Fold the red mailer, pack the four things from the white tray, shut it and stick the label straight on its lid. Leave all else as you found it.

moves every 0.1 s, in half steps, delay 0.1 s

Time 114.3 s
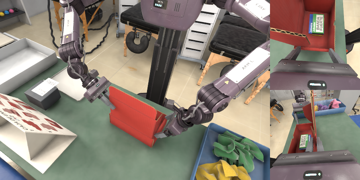C546 R491642360573553457448503415010e433577462 L542661351456586527553500585100e622555369

hold
R500500500500500500497
hold
hold
R502500501
R502500501500502500513
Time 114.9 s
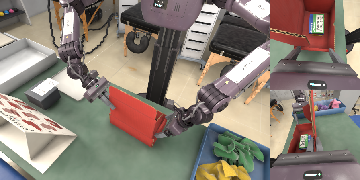C546 R491642360573553457448503415007e433577462 L542661351456586527553500585100e622555369

hold
R501500498500500500500
hold
hold
R502500501
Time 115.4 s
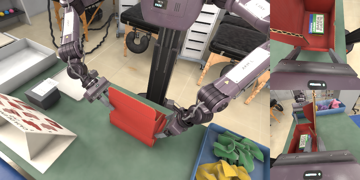C546 R491642360573553457448503415020e433577462 L542661351456586527553500585100e622555369

R501500503500500500510e499494497
R498500506
R491498514499500502512
R471498531
R452500546500500500505
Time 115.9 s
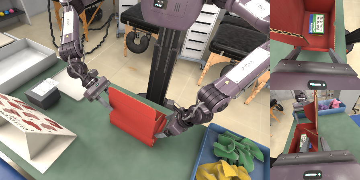C546 R490642363573553457448503415042e431575466 L542661351456586527553500585100e622555369

R438500545
R436494537
R450462524
R473428513
R499416497503500505500
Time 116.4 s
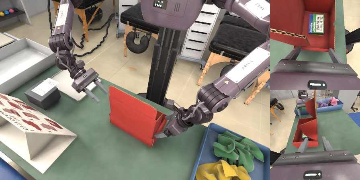C546 R475638372573553457448503415048e428571474 L542661351457586527553500585100e622555369

R518418483508500509496
R529420469509500511500e498468466
R534428467508498513492
R533436468507498513500
R529444474505500510500
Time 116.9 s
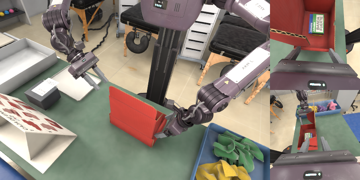C546 R480615366568562461448503415040e427561468 L542661351456586527553500585100e622555369

R521460481506500508500
R512476489
R506490495501500503500
hold
hold
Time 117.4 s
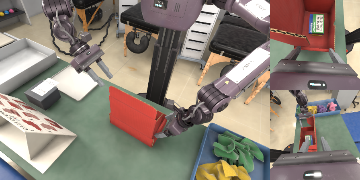C546 R484607363564567463447503415040e427558464 L542661351456586527553500585100e622555369

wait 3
R501502498
hold
R500500500
hold
hold
R518518489
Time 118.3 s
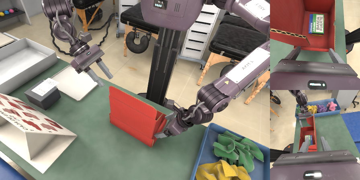C546 R484607363564567463447503415040e428558463 L542661351456586527553500585100e622555369

R536536480
R543542476
R540538479500502500460
R525522487
R508508496
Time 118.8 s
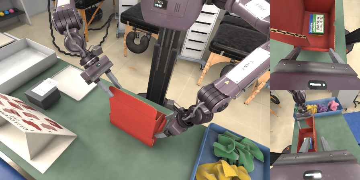C546 R493616357564567463447503415040e431563457 L542661351456586527553500585100e622555369

hold
R499500502
hold
hold
hold
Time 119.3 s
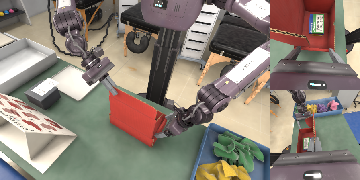C546 R493616357564567462447503415002e431563457 L542661351456586527553500585100e622555369

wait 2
R502500501497500501500
R504502508479500514500
R508502513456500526500
R511504518448500532500e481506561 L505520506
R512506516447500534500e486508557
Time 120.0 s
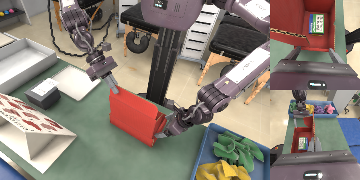C546 R495617360553564445449473418002e428564467 L542661351456586527553500585100e622555369

R508510513446500533500e491514554
R509512511446500533500
R509514511446500533500
R508516509446500533500
R506518506448500532500
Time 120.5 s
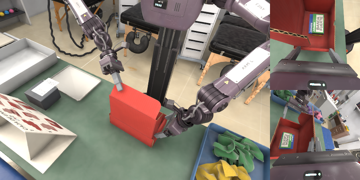C546 R497620364536543417466423446002e427570480 L542661351456586527553500585100e622555369

R507518504448500532500
R506520502447500534500
R504520501447500534500e526554485
R504522501448500532500e530556478
R504520499451500531500e533554475
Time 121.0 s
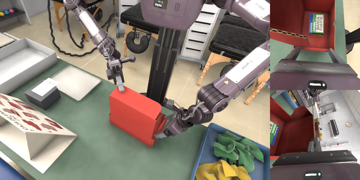C546 R498625366528507404494401491002e433584480 L542661351456586527553500585100e622555369

R503512499471500520500
R503504497494502505500
R501494496518500489500
R501486496539500477500
R501482496547500471500
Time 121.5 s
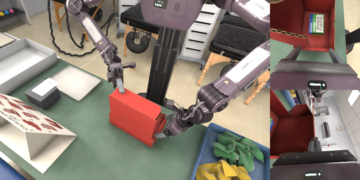C546 R498624366528510404493401488002e432583480 L542661351456586527553500585100e622555369

R502482494547500471500
R500484492547500471500
R500484492548498469500
R499486491548498469500
R499488491544498472533e491466474
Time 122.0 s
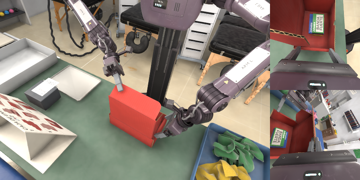C546 R496620364535543417466423446002e427571480 L542661351457586527553500585100e622555369

R502492494526498483500e496478480
R504498499508500494500
hold
hold
hold
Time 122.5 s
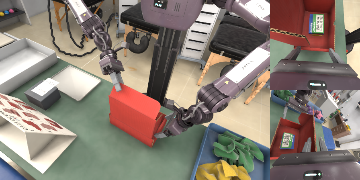C546 R497619363539550423460433437035e427568477 L542661351456586527553500585100e622555369

R496496505498500499504
R481478534
R472458556502500501506
R488450524512506502500
R513454473523512505500
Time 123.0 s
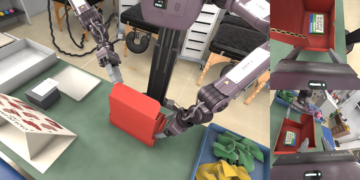C546 R493611370537553423459435436045e425563485 L542661351457586527553500585100e621555369

R531462434529514509500 L505520504499500497500
R540474420527516508500
R544498428517510505500e535494381
R541522444
R528526465502502501500
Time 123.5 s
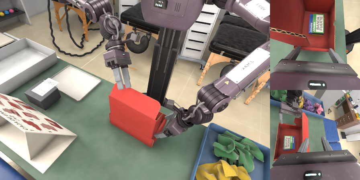C546 R503608352527568432456446429045e432562454 L542661351456586527553500585100e622555369

R515518479 L505520506
R507508492
hold
hold
hold
R509506518499500502500
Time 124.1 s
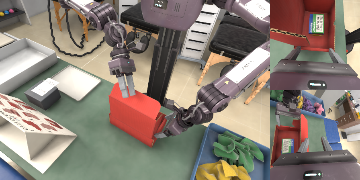C546 R505611349526568431455446429045e434563451 L542661351456586527553500585100e622555369

R519516533497498501500
R523522539497498501500
R522528538497500503500
R520530536
R521530534497500501500
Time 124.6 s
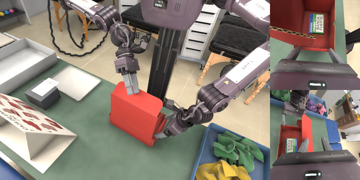C546 R510616358526567430457443430045e433567455 L542661351456586527553500585100e622555369

R520534531499500502500
R518538529504502501500e504512499
R515544526508502500500e506510494
R514546521513502498500
R508544515520504496500
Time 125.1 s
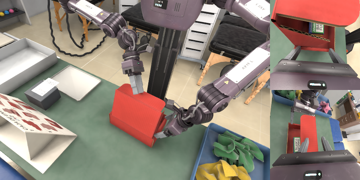C546 R515624365525568431456444429045e433570456 L542661351456586527553500585100e622555369

R506542508525504493493
R507546511525504493500
R510550516522504496500
R511548518510504503500
R513546519500504508497
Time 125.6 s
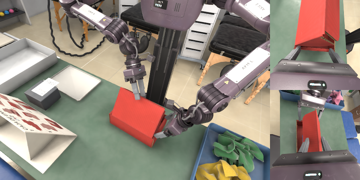C546 R518637370526580446451463421038e438575451 L542661351456586527552500585100e622555369

R512546521493502510500
R511546518488502513500e507518504
R510546516483502514500
R507542513479500514500
R507538513474500515500
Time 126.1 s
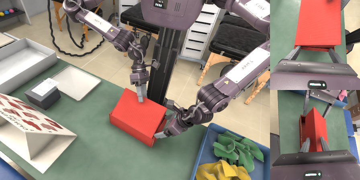C546 R522647375518577439454451426036e439579452 L542661351456586527552500585100e621555369

R505530510477502514500
R502518507497502503500
R499510502518500491504
R497510501526500485500
R496510499528500484500
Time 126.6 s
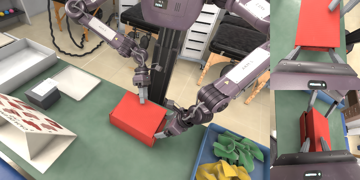C546 R523653378514573433456444430036e440582453 L542661351456586527552500585100e622555369

R496510499528500484500
R496508499528500484500
R501508504529500482500e508494482
R501508504529500482500
R501506503528500484500
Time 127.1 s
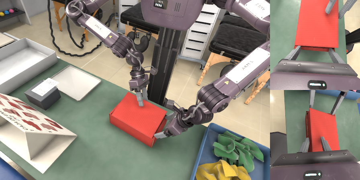C546 R523656378528585456449475418040e442583451 L542662351456586527552500585100e622555369

R501506503528500484500
R501510503528500484500
R499514502528500484500
R500518500526500485500
R500520500521500488500
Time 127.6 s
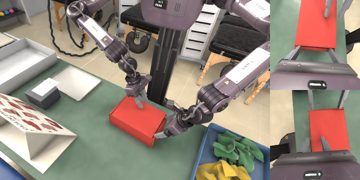C546 R523658379542588479447505415040e445583447 L542662351456586527553500585100e622555369

R500512500513500493500
hold
R499502502500500500500
hold
R497496501 L502512507497500497488
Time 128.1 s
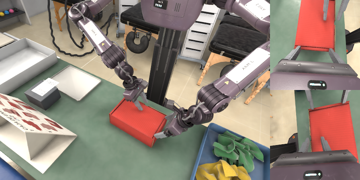C546 R523660379546587486448514416040e446584445 L542662351456586527553500585100e622555369

R486464504497500501500 L498484506495500494500
R468432509493500502500 L492450506495500490460
R439442521486498506500 L474436504488500484460
R413470531481496509494 L460448506484500478460e450456484
R399486533479496508500 L453458504485502474460
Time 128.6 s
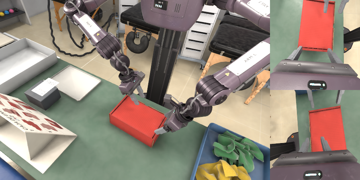C546 R514650381543588480448506415040e436577456 L539652351465591522552500585075e618547368

R399490529479498508500 L456464501487500475460
R401490528479498508504 L475480500490500484460
R403488528479498508490 L496494501495500494460
R406488531479496508500e474456588 L504498501500500500460
R407488529478496510500 L504498501499500502471
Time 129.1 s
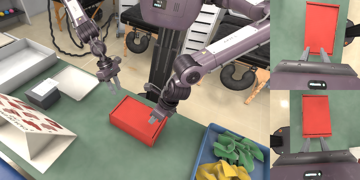C546 R488647389538585465450486414034e427571478 L531646351479597513553500585029e608542366

R405488529478498510500
R402490530479498508490 L501500503
R401488530479498508497
R403488528478498510500
R405486529478498510500
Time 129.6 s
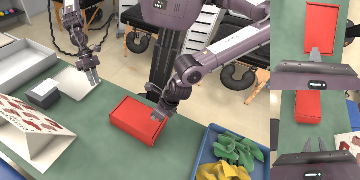C546 R458643398531579447455463419024e426556505 L531646351478597513553500585000e608542366

R405486529479498508500
R404486531479496508500
R404488531478496510496
R405486529478498510500
R405486529479498508493
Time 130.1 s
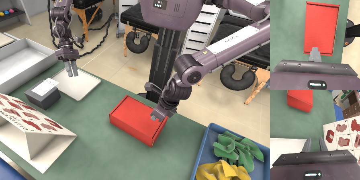C546 R431640406526569432462443427027e429548515 L531646351478597513553500585000e608543366

R404486531479498508500
R406486531479498508500
R416486528481498509500
R430488522483498507500
R452490514488500505500
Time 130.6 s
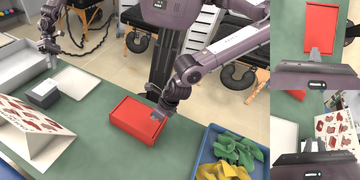C546 R407637413524557422468428438020e430547517 L531646351478597513553500585000e608543366

R472494510492500504500
R490496505
R499498504
hold
hold
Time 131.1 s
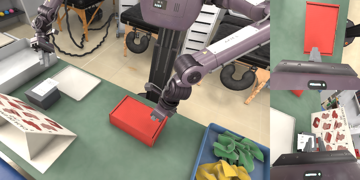C546 R399636416523553418471424442020e430548516 L531646351478597513553500585000e609543366

hold
hold
R504498499
R506496500
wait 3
R506534508492500504500
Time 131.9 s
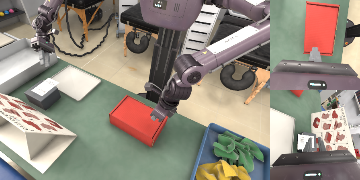C546 R400635416522553418471424442020e430548516 L531646351478597513553500585000e608543366

R510570514486500506500
R514584517483500507500
R512580514485500508500
R515570507487500507500
R514554496490500505500e502560461
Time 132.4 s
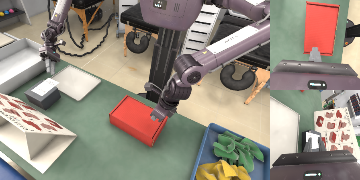C546 R402654419520544413476416452020e428562507 L531646351478597513553500585000e608543366

R512534481
R510514468
R508500473
R505486483
R504476493
